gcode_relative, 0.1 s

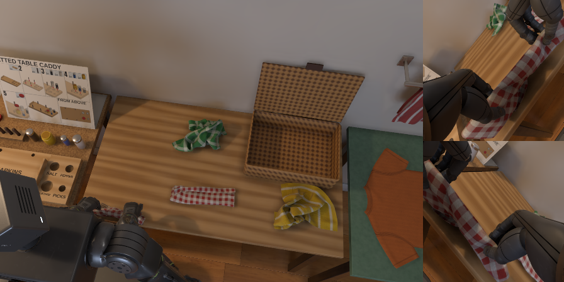R 254 -87 85, 0 0 -100, 98 22 0, 1, tips 13 30 104, 17 43 105, 4 43 105, -10 39 102, -23 62 92. L 249 52 84, 0 0 -100, -96 27 0, 3, tips 13 -25 105, 18 -42 105, 3 -39 105, -11 -41 103, -23 -40 92. Base. Camera -51 -435 1420, 45 6 -89, 15 -99 1

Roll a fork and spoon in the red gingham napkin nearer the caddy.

T1 G91 G1 X1.7 Y-0.3 Z-3.3 A0.0 B0.0 C0.0 S0.3
T2 G91 G1 X1.6 Y0.1 Z-3.4 A0.0 B0.0 C0.0 S0.2
